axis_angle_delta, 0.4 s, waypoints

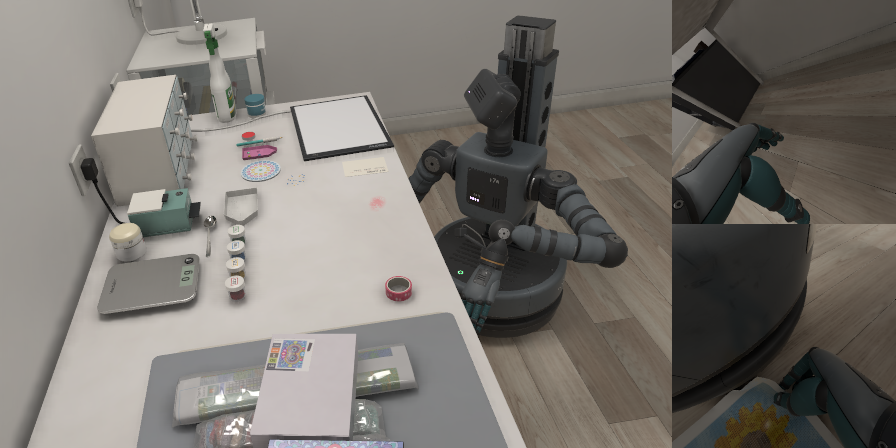R 197 -175 34, -56 -22 -79, 19 90 -39, 0, tips 14 39 126, 17 53 126, 6 43 74, -10 40 66, -21 39 60. L 478 150 399, 0 0 -100, -100 0 0, 96, tips 15 12 123, 21 -106 124, 4 -106 125, -13 -107 122, -28 -104 102. Camera 1471 609 1459, -61 -54 -58, -61 78 -9

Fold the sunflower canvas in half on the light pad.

right position: 1.3 -1.2 4.2; rotation: 0.89 -0.10 -0.45 0.1; thumb: 0.2 1.6 -0.5; index: 0.2 -1.4 -0.5; middle: 0.0 0.0 -0.3; ring: 0.0 0.0 -0.3; little: 0.0 0.0 -0.3
left position: 0.0 0.0 0.0; rotation: 0.95 0.31 0.04 0.1
